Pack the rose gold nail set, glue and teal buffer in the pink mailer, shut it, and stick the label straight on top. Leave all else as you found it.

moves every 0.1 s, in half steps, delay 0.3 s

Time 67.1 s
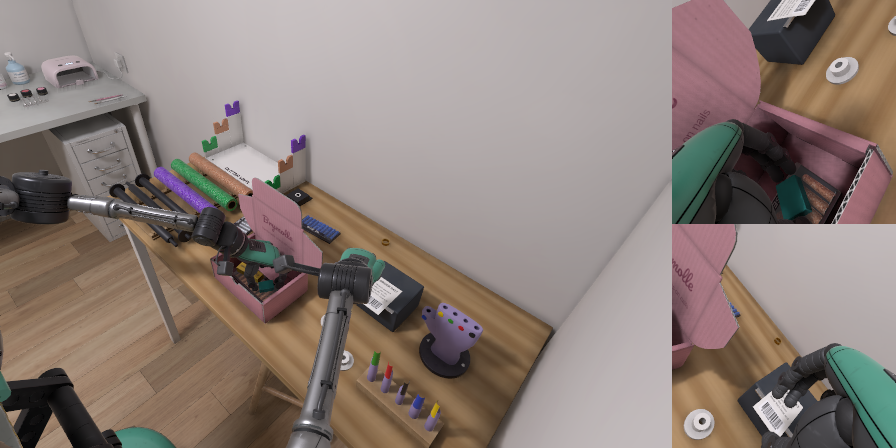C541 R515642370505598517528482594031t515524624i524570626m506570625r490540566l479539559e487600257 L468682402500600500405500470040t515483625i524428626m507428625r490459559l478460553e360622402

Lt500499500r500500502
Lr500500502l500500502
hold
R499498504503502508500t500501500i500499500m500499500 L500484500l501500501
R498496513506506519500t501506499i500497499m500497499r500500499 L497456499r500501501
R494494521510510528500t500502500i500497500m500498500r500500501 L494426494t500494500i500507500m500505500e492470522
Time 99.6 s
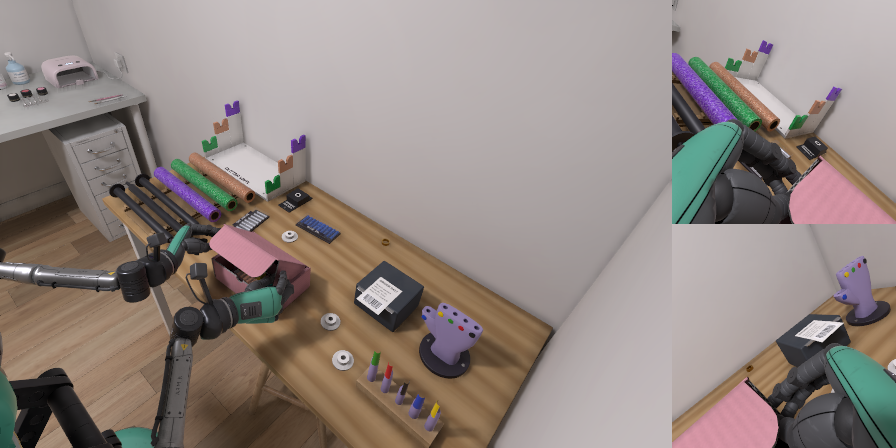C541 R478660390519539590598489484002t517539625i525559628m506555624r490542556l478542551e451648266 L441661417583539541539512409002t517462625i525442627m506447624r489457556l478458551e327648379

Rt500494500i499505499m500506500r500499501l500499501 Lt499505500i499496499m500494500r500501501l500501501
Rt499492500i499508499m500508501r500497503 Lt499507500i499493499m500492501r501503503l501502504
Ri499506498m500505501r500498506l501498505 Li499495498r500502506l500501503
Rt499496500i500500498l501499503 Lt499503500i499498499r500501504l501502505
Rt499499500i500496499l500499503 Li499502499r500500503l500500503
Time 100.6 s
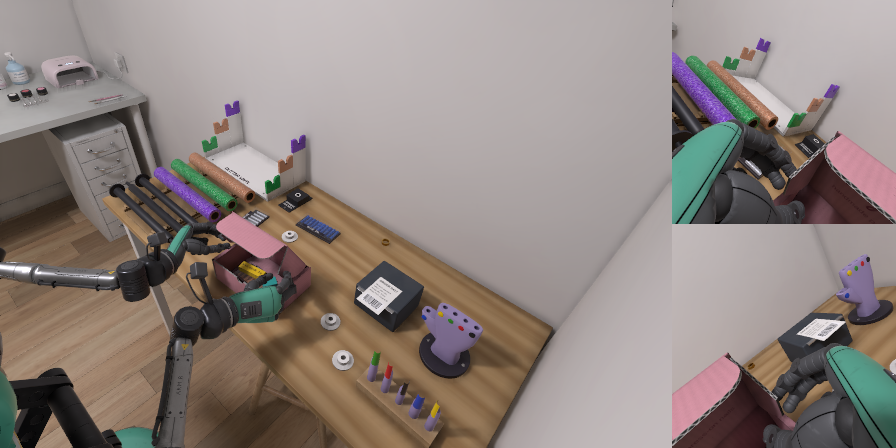C541 R477660390518539590598489485020t515530625i524566626m506564625r490540563l478539558e451648266 L441661416583539540538512408019t515470625i524435625m506437625r490460563l478460557e327648379

R509470427499498498500t500497500i500502500m500503500l500500501e527466430 L430472494500502500500t500496500m500503500r500500502l501501501e432476517
R521460436491492492500t500491500i500509500m500508500e540454432 L442466528496510506500t500493500m500505500e430458536
R518454454485484486500t500488500i500513500m500512500e550444443 L464466556491520511500m500505500e438444555
R513446475480478484500 L489466575489526516500t500494500m500505500e458436565
R506442487479476482500 L507470584489528518500t500494500m500505500e476434567
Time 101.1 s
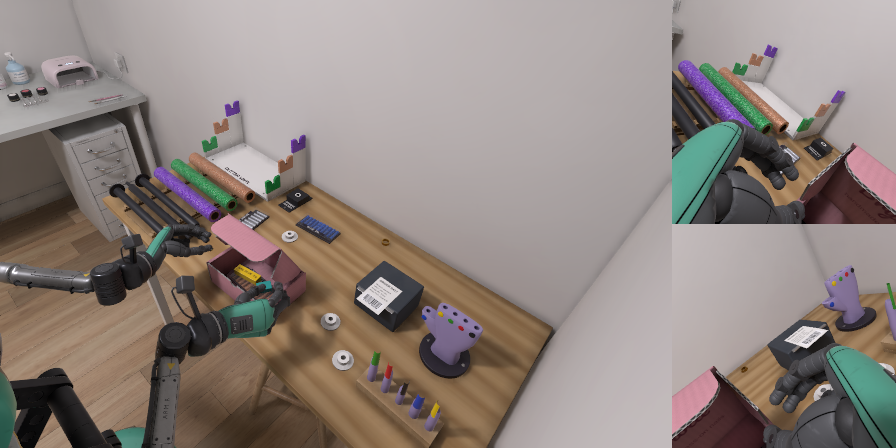C541 R476654374517541590598486488024t515527625i524566625m506567625r490540566l479539560e455642251 L427656414583541537535511407013t515467625i524437625m506439626r490460566l479461559e312643382

R501440497478478480500 L519472587489530518500t500494500m500505500e492436564
R496440506478478480500 L524478585487530517500m500506500e505440559
R489444518479478482500 L533482580487528517500t500494498i499503500m500502499e522450554
R484452528479476482500 L543490572487528519500t501487495i499508498m500505497r500499498l500499498e539458548
R481462538479476482500 L556504555487530519500t502480492i498511497m500508495r500500497l501500497
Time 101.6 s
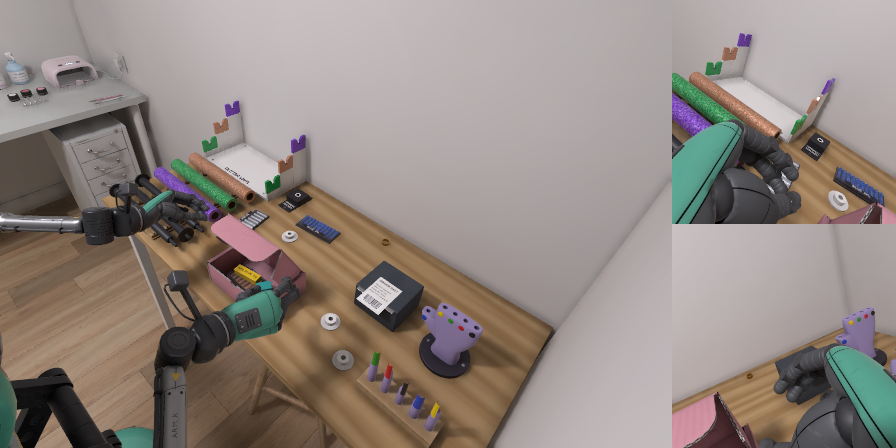C541 R477642371508554584595471509043t515518625i524576625m506576625r490540566l479539560e468628246 L428650432582555513512506401002t515459625i524437625m506446626r490460566l479461559e307627398

R477470546479476482500 L565514537489530516500t501484493i499508497m500507496r500500497l501500497
R475478553479476482500 L572528514489528516500t500495498i500501500m500503498r500500497l501499497
R473484558479476482500 L577536495487528519500t499501500i500499500m499501499r500500497l500500498
R472492560479478482500 L578542482487530519500t499501500m499500500r500500497l500500498
R472496560478478480500 L578542476489530518500r500499498l500499498
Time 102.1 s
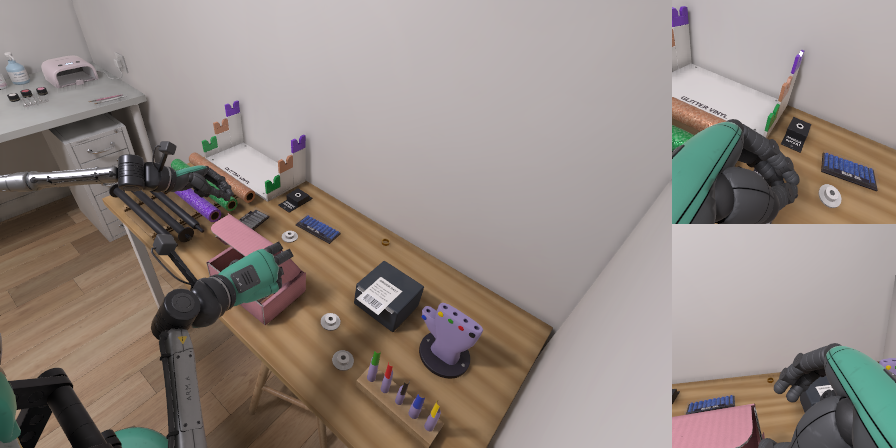C541 R471631381502570571583460538043t515518625i524576625m506576625r490540566l479539560e475625257 L443652445571568483483493402000t517452623i523443624m507448625r490460562l479461556e322620408

R472498562478478480500 L578544469489530518500m500501500l500499499
R472498562479476482500 L578546468487528519500
R470498563479476482500 L578548468487528519500r500499501l500500501
R471498558481478481500e503480573 L573544467489526516500
R481498538488486489500e503484546 L545528478495518510500
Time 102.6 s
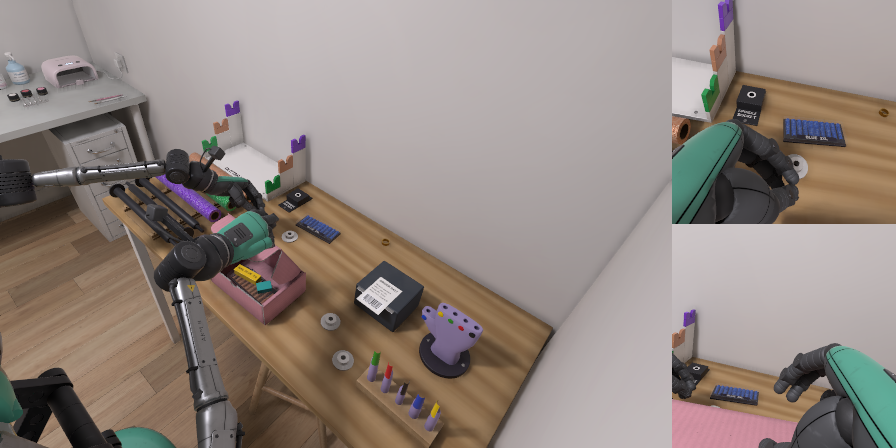C541 R465631395502582557568457559043t515518625i524576625m506576625r490540566l479539560e477625277 L461662439554574460462479410000t516454623i523442625m506447625r490459559l479459553e347619408

Re501492516 L515510493
hold
hold
hold
hold
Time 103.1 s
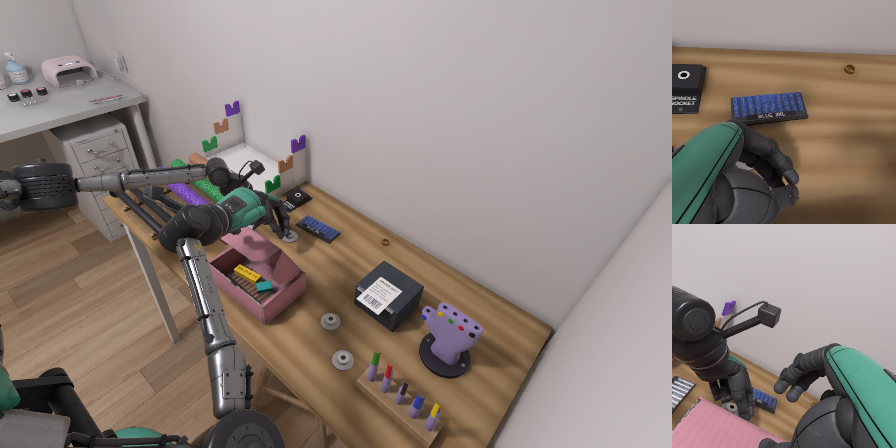C541 R460631405504588548555458572043t515518625i524576625m506576625r490540566l479539560e477622287 L473669433539576448451470419000t516454623i523442625m506447625r490458560l478459554e363617404

R502502499
R502502499
R502500499
hold
hold
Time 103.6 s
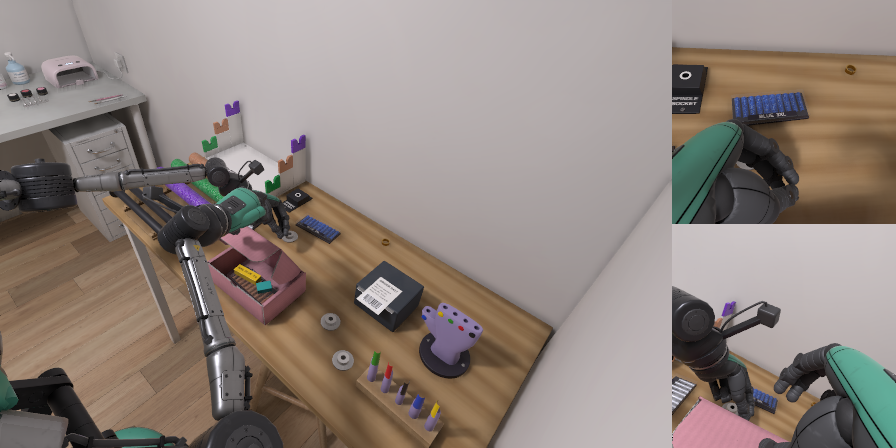C541 R461631405504588548556458572043t515518625i524576625m506576625r490540566l479539560e477622287 L472669434539576448451470418000t516454623i523442625m506447625r490458560l479459554e363617404

R503514501497504503500t500498500i500502500m500502500 L496514487500502500500
R504530501491506505500 L489528474500504500500
R503540501490504508500t500498500i500502500 L487530473
R500538500492502507500t500499500i500500501m500499500 L489520479500502500500
R498540494t500500499m500499500 L488512483
R495540491t500502500i500498500m500498500 L489506487
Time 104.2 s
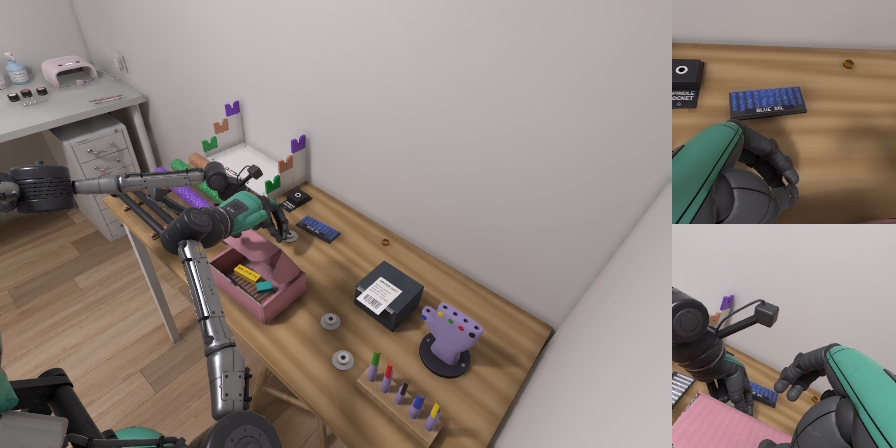C541 R461636405502590544559464572046t515516625i524578625m506578625r490540566l479539560e476624288 L471674430538576448449470419000t516454623i523442625m506447625r490458560l479459554e361619403

R492538490503500497500t500504500i500498499 L495502491
R490536491510500492500t500508499i499496499m500497499r500500498l500500498
R490534489513500489500t501514498i499493499m500493499r500500497l501500497e491518473
R490532489515500487500t501521495i499490498m500490497e491518473
R492528488515500487500r500500497l501501497
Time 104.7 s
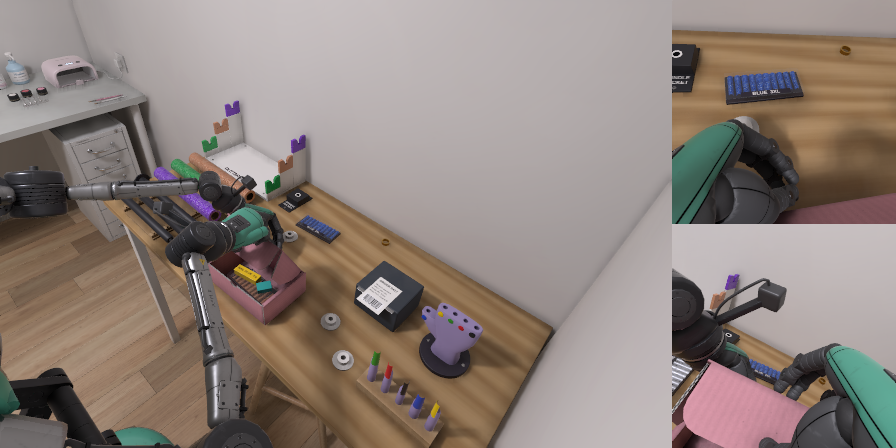C541 R460645403502590544559464572042t515519624i524576625m506577625r490540566l479539560e474628284 L469676427538576448449470419000t516454623i523442625m506447625r490458560l479459554e358621404

R489524487513500489500t500511498i500493499m500493499r500500497
R493514492t499500501i500497501m500497501l500500498
Rt499494502i500500501m500500501r500501497l500500498
Rt499498501i500499501m500498501
Ri500498500
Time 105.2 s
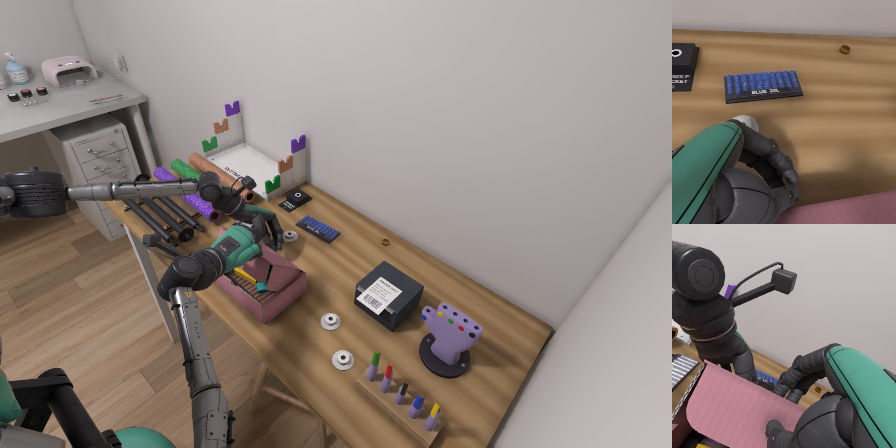C541 R458652400511584554555450567020t516534622i523568624m506569624r490540561l479540555e472632278 L469676427538576448449470419000t516454623i523442625m506447625r490458560l479459554e358621404

Rt499500500i500498500m500498500r500501499l500501499
R499506498503500497500i500500499m500499500r500501500
R498514494510500492500t500501500i500501500m500501500r500500501l500500501
R496520493515500489500t500501500r500499501l500499501
R495524491516500486500t500499500i500502501m500502500r500499500
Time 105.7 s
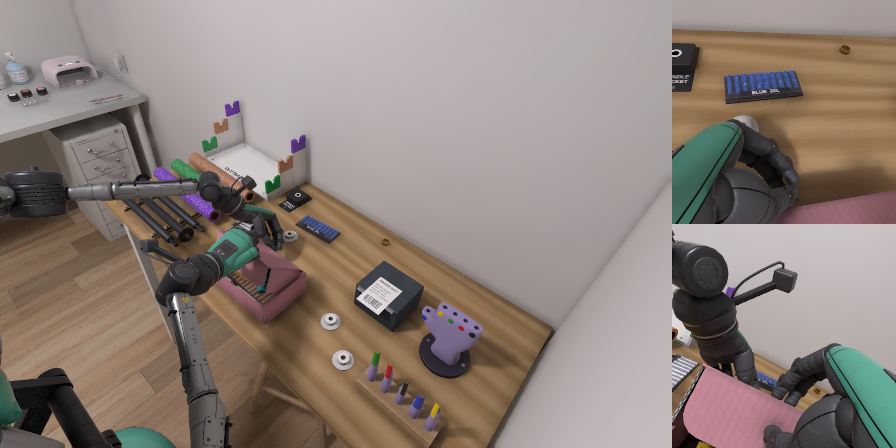C541 R458652400511583555554449566023t516529623i523567625m506568625r490541558l479541553e471632278 L469676427538576448449470419000t516454623i523442625m506447625r490458560l479459554e358621404

R492526490518500485500i500501500
R492528490518500485500 Lt499499500
R493526492518500485500e482516485
R494524494515500489500
R496520495510500492500m500499499
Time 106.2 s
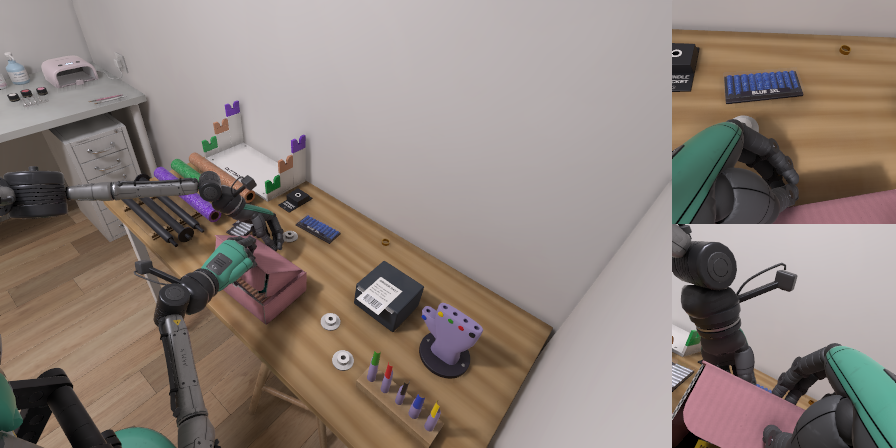C541 R457656398520573565548435559027t516529623i523570625m506571625r490540559l478540554e466637272 L469675427538576448449470419000t517454623i523442625m506447625r490458560l479459554e358621404

R494518496505500496500
R494516496498500501500t499498500i500502500m500501500
R493512492487500511500t499498500m500501500
R492510490479500518500t499494500i499505500m500504500r500500501
R492512490475500519500t500493501i499505500m500504500r500500502l500500502
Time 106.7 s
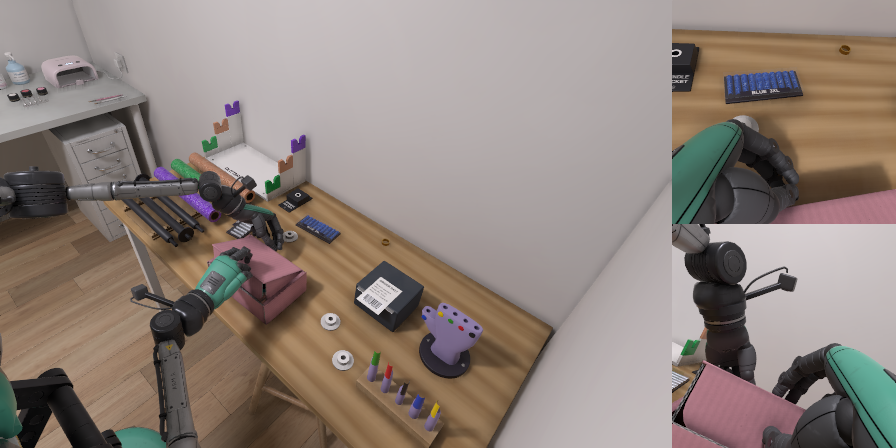C541 R455661396525565572543426552028t516528623i524570625m506572624r490540559l478540554e464640270 L469676427538576448449470419000t516454624i523442625m506447625r490458560l479459554e358621404

R492518490480500515500t500493501i500504500m500504500l500500503
R492524490485500511500r500500502
R493528492492500507500t500497500i501500500r500500502
R496528495l501500502
R497524497499500503500i500499500m499497500r500500502
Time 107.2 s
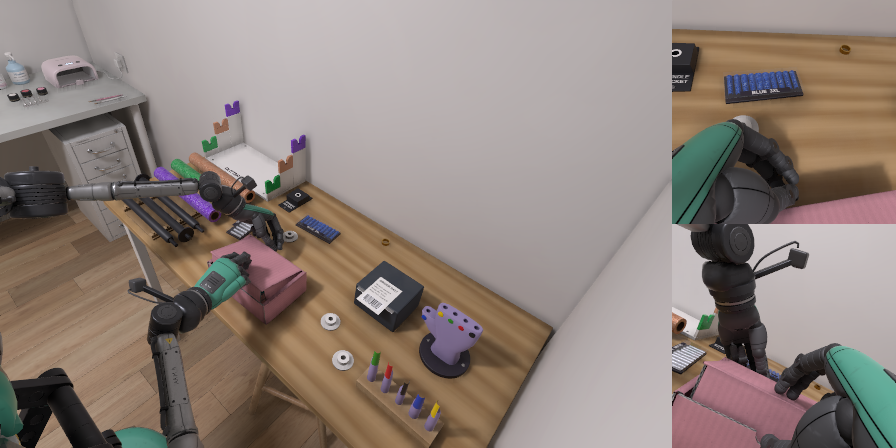C541 R453666393515579559552443563044t515520624i523577625m506580625r491540561l478540556e465638270 L469676427538576448449470419000t516454624i523442625m506447625r490458560l479459554e358621404

R497516499m499496500r500500502
R498512501m499495500r500500502l500500501
R500510500m500494499r500500502
R500508500m500493499
hold
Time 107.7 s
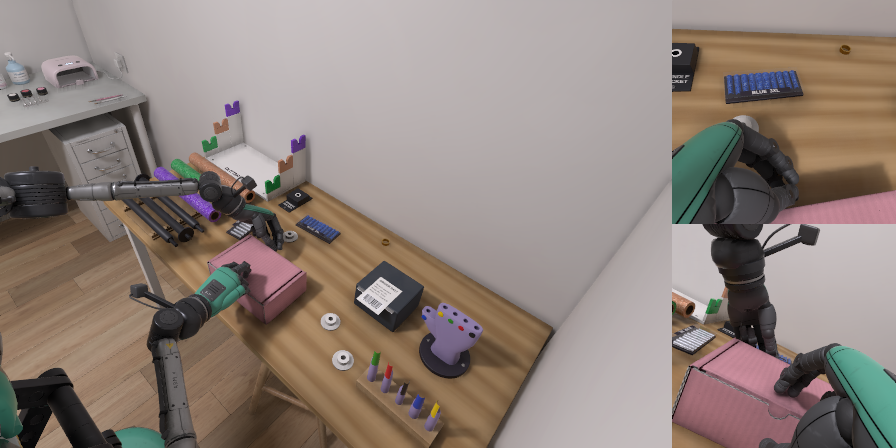C541 R452672392513581557553446565046t515518624i523576625m506582626r491540564l479540559e464639269 L469676427538576448449470419000t516454624i523442625m506447625r490458560l479459554e358621404

Rm500493499
Rm500492499
hold
R497492499m499491499 L504494505500504500500
R497468497e513488502 L512484517502508499500
R511444494501502497500t500504500i500495500m500501500e523480499 L519476525508514499500
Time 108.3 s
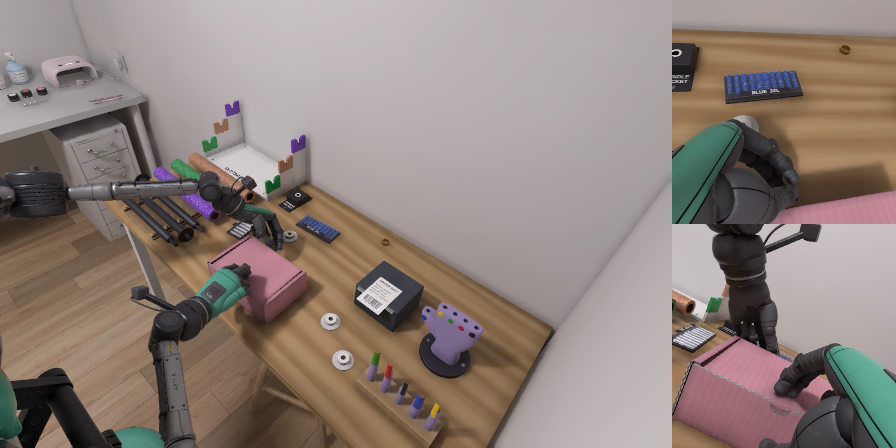C541 R452672393513581557553445565046t515518624i523576625m507580625r491540566l479540559e464640269 L469676427538576448449470419000t516454624i523442625m506447625r490458560l479459554e358621404

R535428486505506490500m501507501e527474487 L517472524515524499500
R557432476508508485500t500504500i500495500 L509474520516530499500
R575442473509508482500t500504500i500496500m500503500 L501472516518532498500
R587460471509508482500t500501500i500499500m500498500 L494474515518532498500
R594478473511510482500t500507499i500497499m500494499r499500499 L489474510518532498500
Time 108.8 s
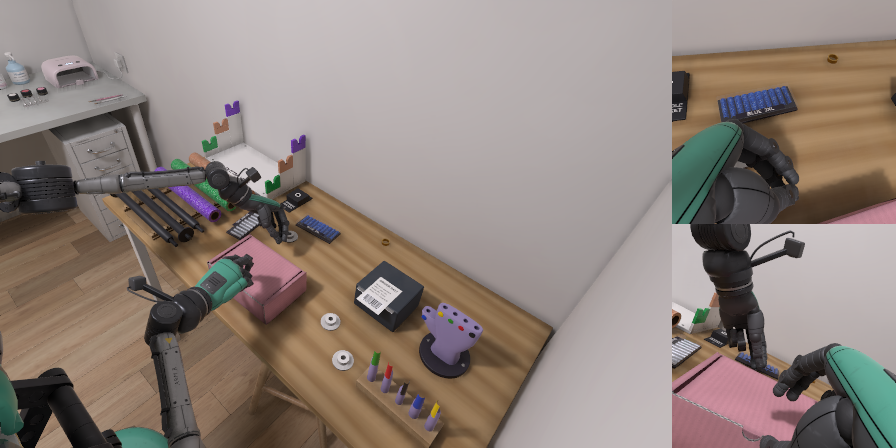C541 R460657389521578559551439561039t515522624i523571625m507580625r491540566l479540559e469635266 L472670433529581449434478428000t516454624i523442625m506447625r490458560l479459554e365616403

R596494472511510482500t500502500i500499500m500496500r499500501e515472463 L485476507518532498500
R598506471509510482500m500495500r500500501e513474468 L480480503518534498500
R599512473509510482500m500496501e506482473 L477484499516534499500
R597518474509510482500m500495500l500499501e501490478 L473486496516532499500
R596522472509508482500t500502500i500499500m500499500e499494484 L472486491518532498500
